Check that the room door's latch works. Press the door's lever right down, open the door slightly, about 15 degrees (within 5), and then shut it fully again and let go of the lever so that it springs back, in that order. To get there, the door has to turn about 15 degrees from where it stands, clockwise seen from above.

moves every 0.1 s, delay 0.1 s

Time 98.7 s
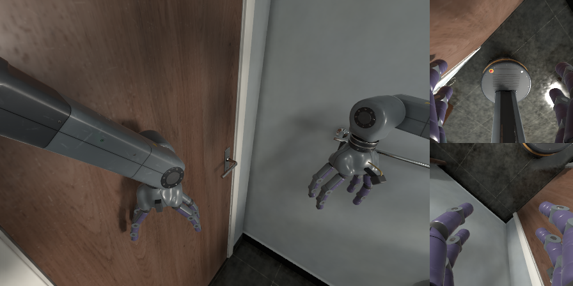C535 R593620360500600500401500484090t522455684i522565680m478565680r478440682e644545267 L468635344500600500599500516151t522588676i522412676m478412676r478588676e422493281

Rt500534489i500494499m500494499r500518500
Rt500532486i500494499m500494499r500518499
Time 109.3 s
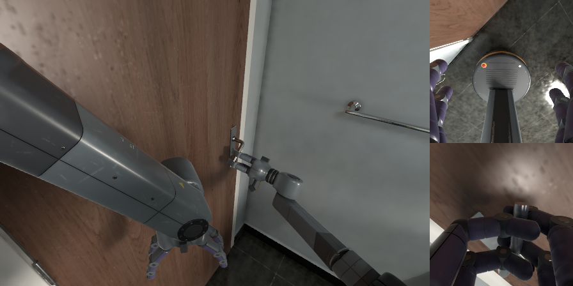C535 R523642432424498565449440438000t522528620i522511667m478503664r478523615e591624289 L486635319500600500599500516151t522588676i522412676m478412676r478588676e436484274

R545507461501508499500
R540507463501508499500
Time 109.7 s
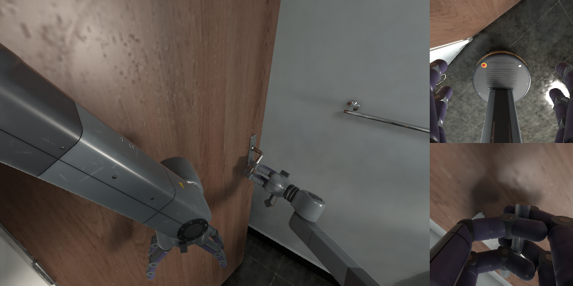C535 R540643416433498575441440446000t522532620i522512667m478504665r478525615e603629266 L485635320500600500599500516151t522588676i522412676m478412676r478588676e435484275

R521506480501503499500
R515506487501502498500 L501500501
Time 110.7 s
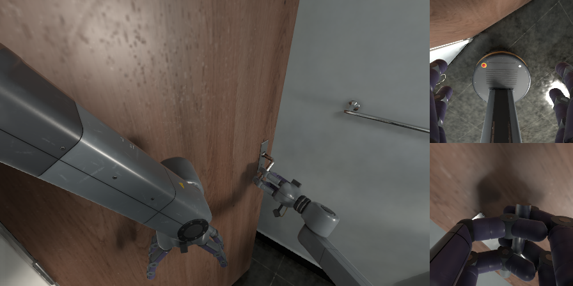C535 R546643409437497578439440449000t522532620i522512667m478504665r478525614e606630253 L486635320500600500599500516151t522588676i522412676m478412676r478588676e435484275

R474506538500491498500r500503503
R470506541500491498500r500503502
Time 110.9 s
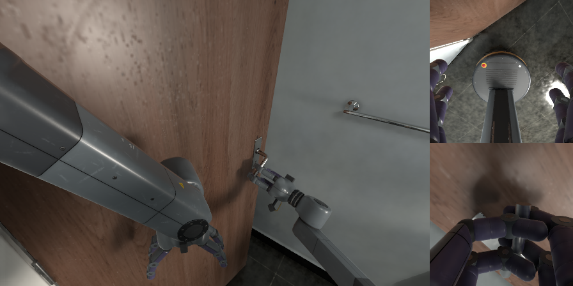C535 R540643416433497574442440445000t522533620i522512667m478504665r478525614e604630260 L485634320500600500599500516151t522588676i522412676m478412676r478588676e435484275

R470506539500491498500r500504501
R472506534500492498500i500484492r500504501
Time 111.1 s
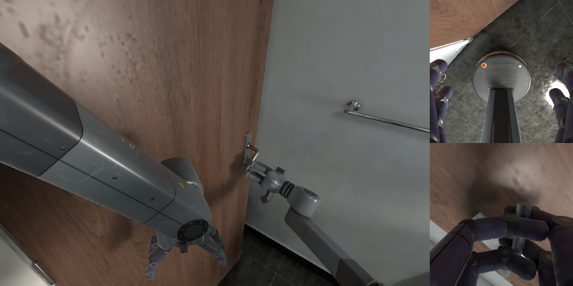C535 R533643424428496570446440441000t522534620i522513667m478505665r478526615e601629271 L486635319500600500599500516151t522588676i522412676m478412676r478588676e436484274

R476506528499493498500r500504501
R480506523499494498500
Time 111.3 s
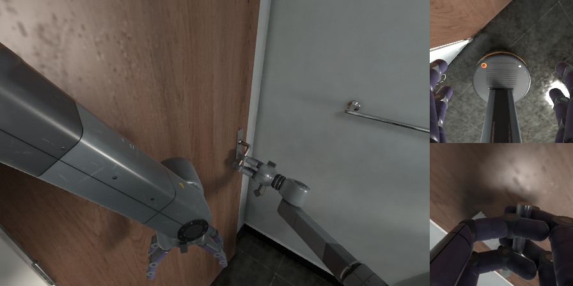C535 R526643431425496566449440438000t522534620i522513667m478505665r478526615e595626282 L486635319500600500599500516151t522588676i522412676m478412676r478588676e436484274

R484506519500495497500r500499502 L500500501
R488505515500496497500r500499503
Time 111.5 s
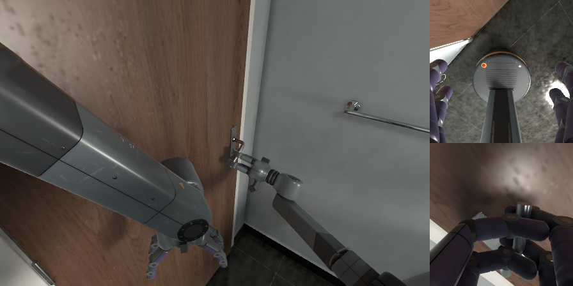C535 R520643435422497563452440437000t522534620i522514667m478506665r478527615e590624289 L486635320500600500599500516151t522588676i522412676m478412676r478588676e435484274

R492505511500497498500r500499504
R495506509500497498500i500484492r500500505
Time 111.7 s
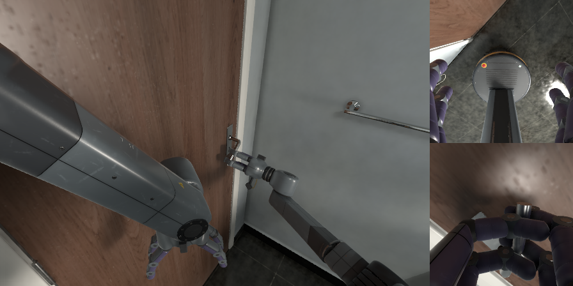C535 R517643438421497561452440435000t522534620i522513667m478505665r478526615e587622294 L486635320500600500599500516151t522588676i522412676m478412676r478588676e435484274

R497506507500497499500r500501504
R497505507i500485493
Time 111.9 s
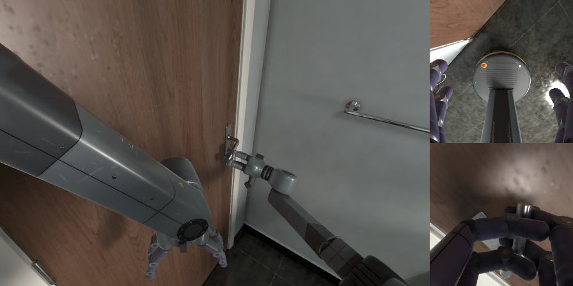C535 R516643439420497560454441434000t522534620i522513666m478505665r478526615e585621297 L485634320500600500599500516151t522588676i522412676m478412676r478588676e435484275

hold
L499502503
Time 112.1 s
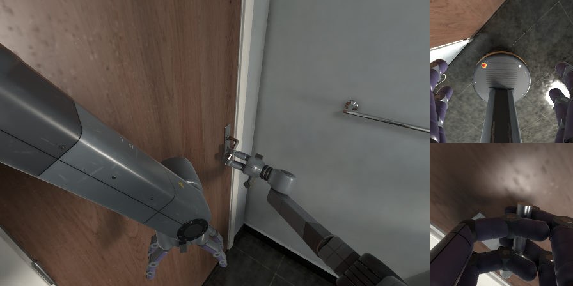C535 R515643439420496559454440434000t522534620i522513666m478505665r478526614e583621298 L485634320500600500599500516151t522588676i522412676m478412676r478588676e435484275

hold
Ri500506499m500511505r500500504 L499501502
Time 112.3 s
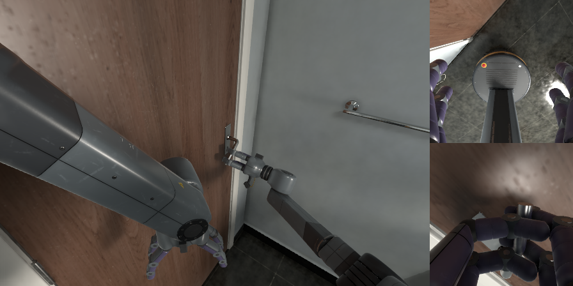C535 R515643439419496559454440434000t522534620i522513666m478505665r478526614e583621298 L485635320500600500599500516151t522588676i522412676m478412676r478588676e435484275

Ri500507498m500510502r500500506
Ri500514505m500514506r500500506
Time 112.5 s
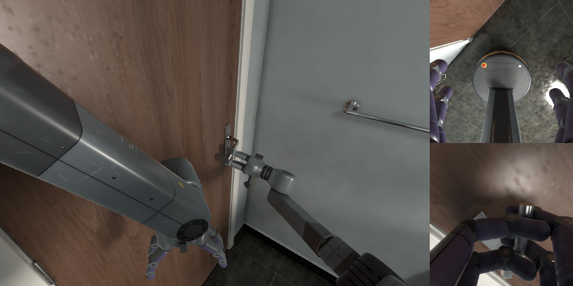C535 R515643439420496559454440434000t522535620i522517666m478510668r478526615e583621298 L485635320500600500599500516151t522588676i522412676m478412676r478588676e435484275

Rt500498502i500515504m500515505r500500506
Rt500496502i500515504m500516505r500499507
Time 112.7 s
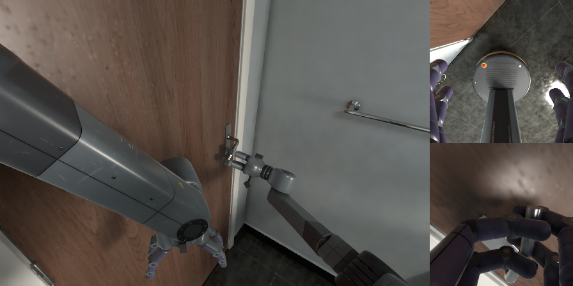C535 R515644439419497559454440434000t522535621i522528669m478519671r478527617e583620298 L485635319500600500599500516151t522588676i522412676m478412676r478588676e435484274

Rt500496500i500516503m500516504r500498506
R500501501t500499500i500516502m500516503r500497504
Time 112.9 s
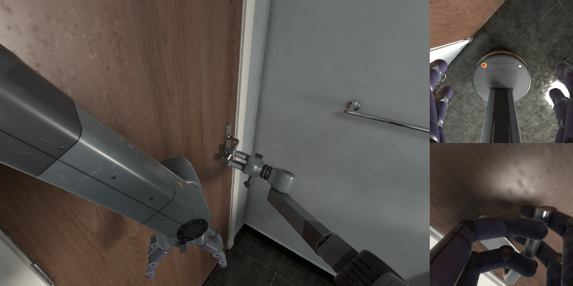C535 R515644440419497559454441434000t522533622i522539671m478529674r478527618e583620298 L485635319500600500599500516151t522588676i522412676m478412676r478588676e435484274

Rt500502501i500516501m500517502r500497502
Rt500503501i500517500m500517501r500498499
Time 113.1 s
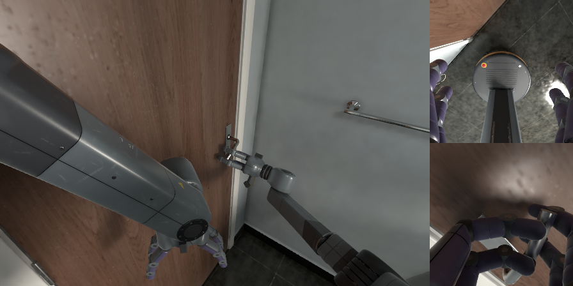C535 R515644440419497559454441434000t522532622i522550673m478539676r478525620e583620298 L485635319500600500599500516151t522588676i522412676m478412676r478588676e435484274

R500501500500500499500t500502501i500517499m500517500r500500495
Rt500501501i500517498m500517499r500501496
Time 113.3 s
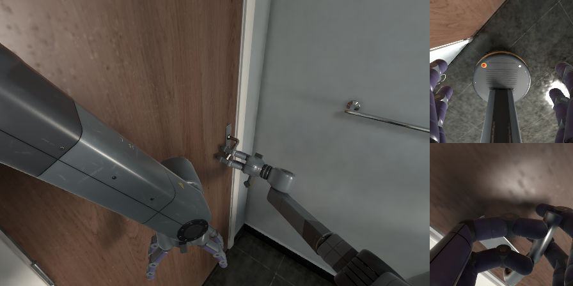C535 R515644440419498559454441434008t522534623i522561673m478550677r478524619e583620298 L485635319500600500599500516151t522588676i522412676m478412676r478588676e435484274

Rt500501501i500517497m500517499r500502499
Ri500516496m500516498
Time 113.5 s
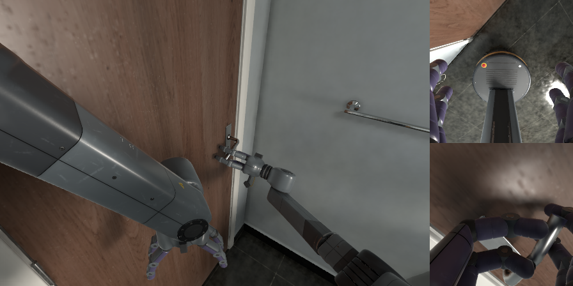C535 R515644440419498559454441434019t522534623i522573671m478560676r478525617e583620298 L485635319500600500599500516151t522588676i522412676m478412676r478588676e435484274

Ri500511498m500513499r500501500
Rt500498504i500497503m500503500r500499505
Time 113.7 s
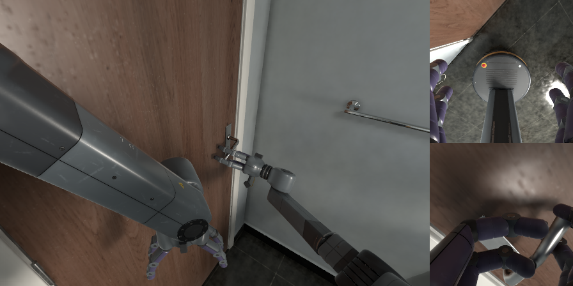C535 R515644440419498559454441434030t522535624i522584669m478570675r478526617e583620298 L485635319500600500599500516151t522588676i522412676m478412676r478588676e435484274

R499498498496500503500t500461542i500444507m500465501r500451555
R496495495489500508500t500427550i500440506m500472501r500431558
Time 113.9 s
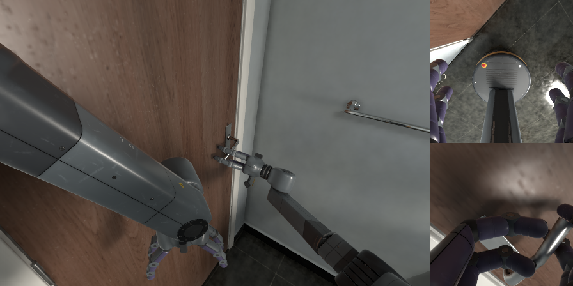C535 R515644439419498559454440435032t522533628i522584670m478571675r478525623e583620298 L485635319500600500599500516151t522588676i522412676m478412676r478588676e435484274

R495493493486500510500t500426538i500454502m500490500r500429540
R495493492485500511500t500441512i500489501m500514500r500447510
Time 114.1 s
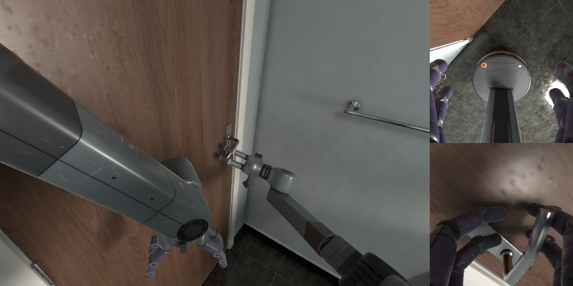C535 R514642438419499559458431441038t522482671i522539676m478547676r478477672e585620297 L485635319500600500599500516151t522588676i522412676m478412676r478588676e435484274

R499492490485500511500t500463502i500515504m500523500r500463501
R504490487486500511500t500467498i500532504m500526499r500469499
